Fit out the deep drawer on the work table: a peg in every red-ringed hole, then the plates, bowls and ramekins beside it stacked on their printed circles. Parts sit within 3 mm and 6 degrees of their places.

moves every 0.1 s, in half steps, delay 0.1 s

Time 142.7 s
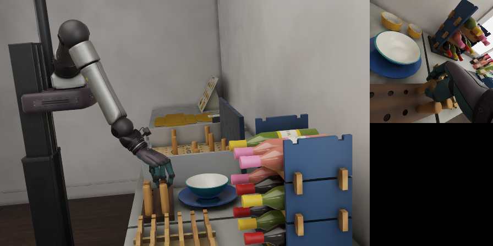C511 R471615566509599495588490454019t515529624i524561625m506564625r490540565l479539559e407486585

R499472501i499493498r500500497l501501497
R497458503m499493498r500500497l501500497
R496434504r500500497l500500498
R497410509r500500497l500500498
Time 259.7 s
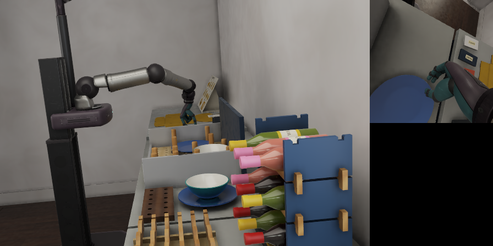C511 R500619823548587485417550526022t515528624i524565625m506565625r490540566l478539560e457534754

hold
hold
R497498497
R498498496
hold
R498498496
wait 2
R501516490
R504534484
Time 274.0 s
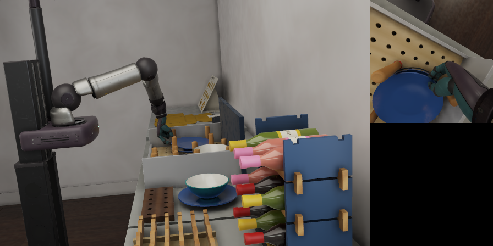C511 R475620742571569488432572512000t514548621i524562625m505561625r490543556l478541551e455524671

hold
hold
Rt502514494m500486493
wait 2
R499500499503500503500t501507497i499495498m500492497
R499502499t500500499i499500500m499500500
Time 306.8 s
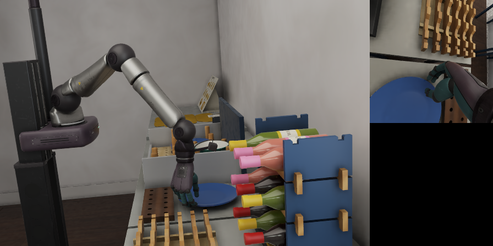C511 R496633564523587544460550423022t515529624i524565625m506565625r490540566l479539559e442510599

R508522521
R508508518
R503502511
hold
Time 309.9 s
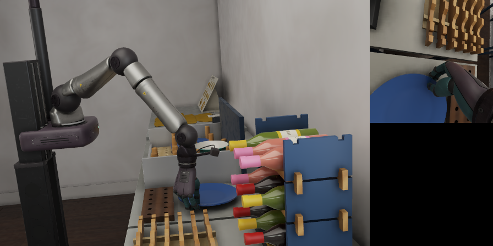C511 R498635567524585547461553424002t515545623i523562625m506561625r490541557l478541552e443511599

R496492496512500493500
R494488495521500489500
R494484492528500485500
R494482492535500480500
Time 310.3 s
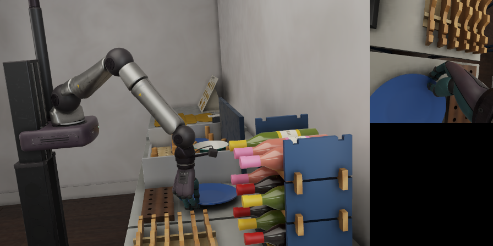C511 R498633567528578555464562430000t515545622i523561624m506561624r490542556l478542551e438512592

R494480492539500479500
R494480492540500477500
R496480493540500477500
R496478493540500477500
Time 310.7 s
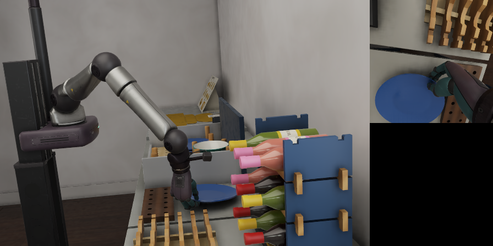C511 R497629566537558572473581448000t515545623i523559624m506559623r490542556l478542551e428516580

R494478495543500477500
R496476496543500477500
R496476496543500477500
R497468497540500477500t502520490m500492497r499501499
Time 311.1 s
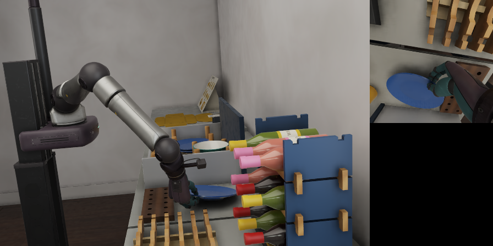C511 R497625566543535583483594469000t515544623i523559624m506558623r490542556l478542551e420524571

R497462497540500477500
R497452497540500477500
R496446499540500477500t502523489i499494498
R497442500539500479500e465546476
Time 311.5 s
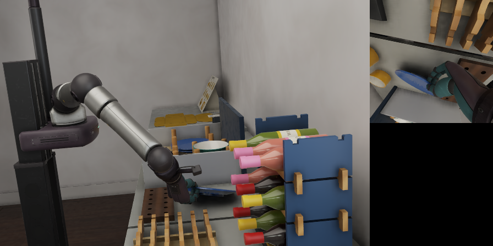C511 R497619566545514588493599487002t515542624i523558623m506559623r490543556l478542551e415531566

R497436500536500479500
R497426500529500483500
R497412500519500488500
R497400503
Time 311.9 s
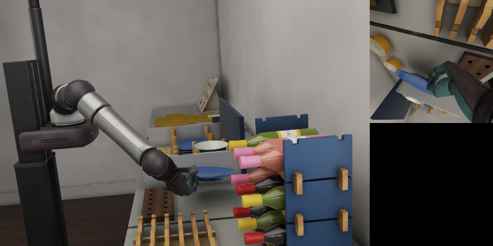C511 R497605565546495589502600504002t515542624i523558623m506559623r490543556l478542551e410533563

R497398503
R499410504504500498500
R499426501
R497452503
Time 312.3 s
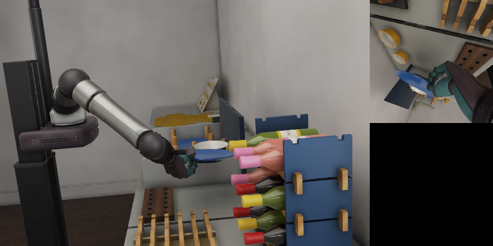C511 R497592565546494589502600505002t515542624i523558623m506559623r490543556l478542551e407523564

hold
hold
Rt501524489i499494498m500492498
hold
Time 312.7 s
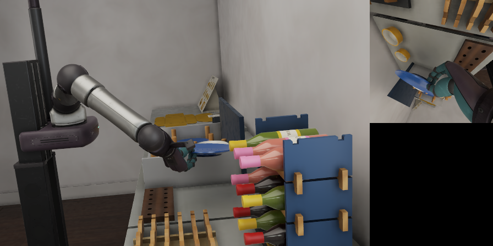C511 R497590565546494589502600505002t515542624i523558623m506559623r490543556l478542551e407521565

R499496501504500498500
hold
hold
R497498503503500497500
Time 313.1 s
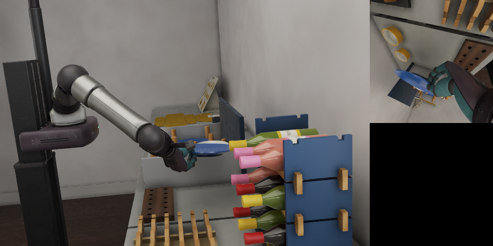C511 R497589565546494589502600506002t515542624i523559624m506560623r490543556l478542551e407522565

hold
R497498503503500497500
Rt501525488
hold
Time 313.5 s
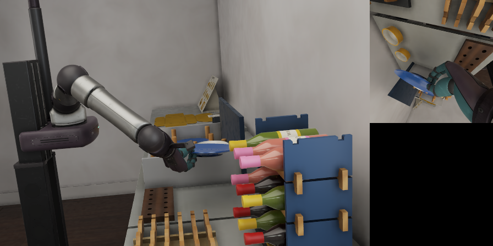C511 R497590565546493589503600506002t514542624i523559624m506560623r490543556l478542551e407522565

hold
R499494504
hold
hold
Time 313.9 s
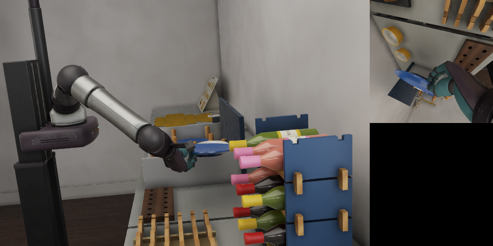C511 R497589566546493589503600506002t514542624i523559624m506560623r490543556l478542551e407522565

hold
hold
B500502500
B500509500
B500519500
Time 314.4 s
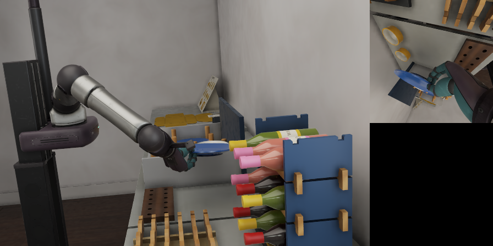C511 R497589566546493589503600506002t514542624i523559624m506560624r490543556l478542551e407522566

B501530500
B501539500
B501547500
B500553500
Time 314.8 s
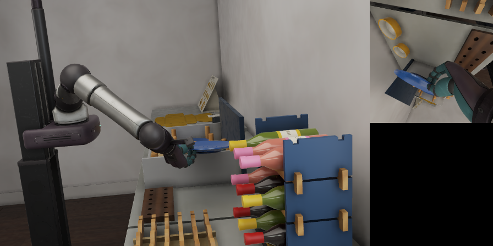C511 R497589580546493589503600506002t514542624i523559624m506561624r490543556l478542551e406521582

B500559500
B501563501
B501566501
B501568500
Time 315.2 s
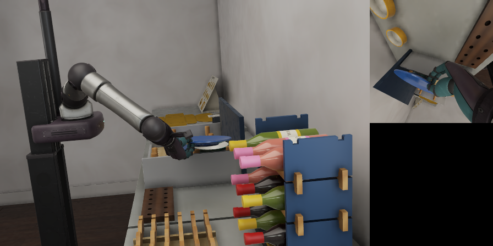C511 R496589607546493589503600506002t514542624i523559624m506561624r490543556l478542551e406521609

B501568500
B501566500
B501563500
B501558500
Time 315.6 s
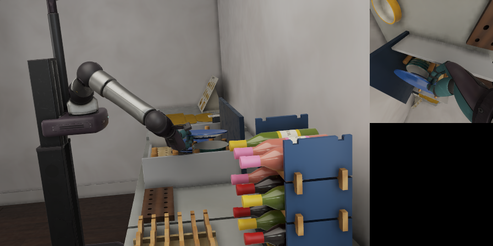C511 R495589636546493589503600506002t514542624i523559624m506561624r490543556l478542551e405522638

B501552500
B501546500
B501538500
B500529500
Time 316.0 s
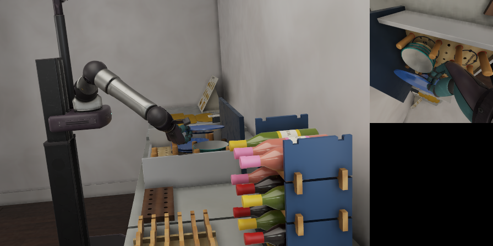C511 R495589661546493589503600506002t514542624i523559624m506561624r490543556l478542551e405522659

B500519500
B500509500
hold
Rt503524488i500494498
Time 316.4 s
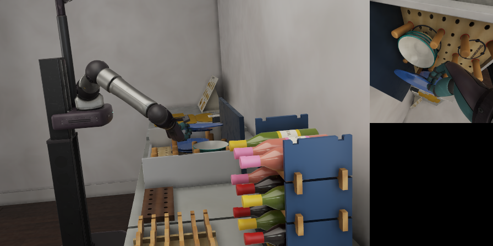C511 R495589666546493589503600506002t514542624i523559624m506561624r490543556l478542551e404522664

hold
hold
hold
hold
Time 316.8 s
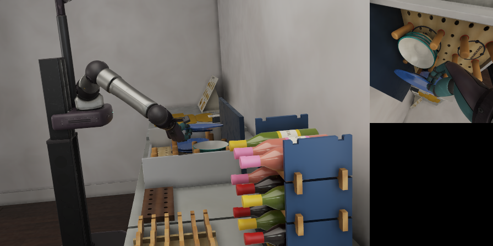C511 R495589665546493589503600506003t515543624i524559624m507561624r490543556l478542551e404522664

hold
R498498523504496498500
R499498548506490497500
R500498579507482496500
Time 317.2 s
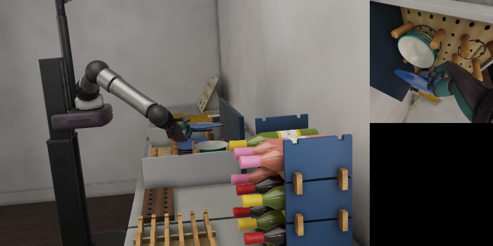C511 R495590669543492590503600507003t515543624i524559624m507561624r490543556l478542551e405521664

R500500599508478497500
R499504615508474497500
R498508625511472497500
R499514630511472497500
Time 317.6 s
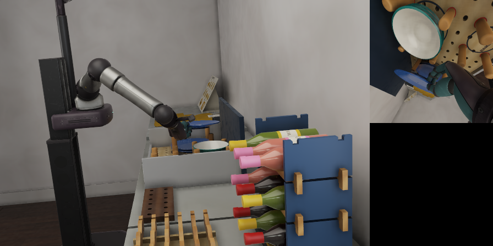C511 R495590685532489594503599511003t514543624i524559624m507561624r490543556l478542551e408519666

R499522630511472497500e532512513
R498536619510474498500e539526511
R499546603510476498500e537538510
R498552572e534542507
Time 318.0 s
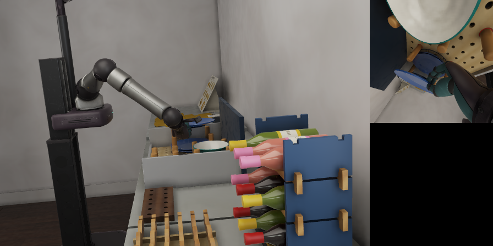C511 R494596704517484597501599516003t514543624i524559624m507561624r490543556l478542551e414522669

R499550545504490498500e526540505
R496534521t503525487m499490497e514530500
Re508518500
R499504504
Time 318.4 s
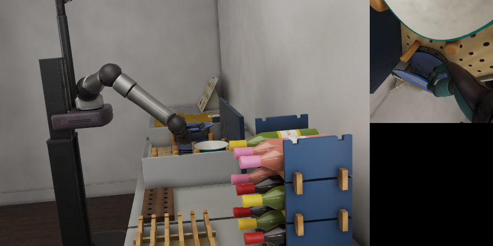C511 R494602710513483598501599517003t515543623i524559624m506561624r490543556l478542551e417526669

R499500504503500500500
hold
hold
hold
R497506506504500501500
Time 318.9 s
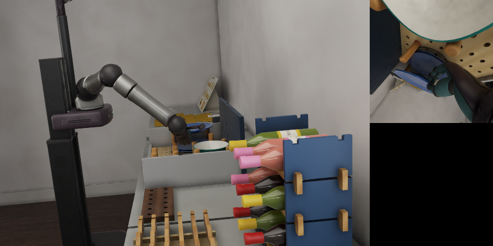C511 R494603710513483598501599517002t515543623i524559624m506561624r490543556l478542551e417527669

R496516510504500504500
R496530510496500504500
R496536507485500505500
R499536507472498504500e510474515
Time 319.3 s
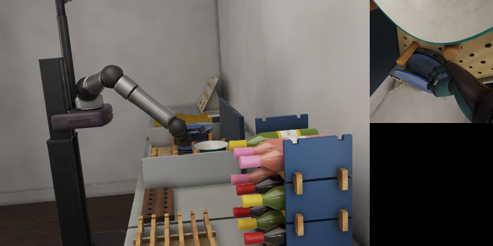C511 R494607711513487598498599514002t515543623i524559624m506561624r490543556l478542551e419528670

R499532507463498504500e516456524
R499524510458498504500e517438532
R500516511455500504500e518424542
R500508511452500504500e521422547
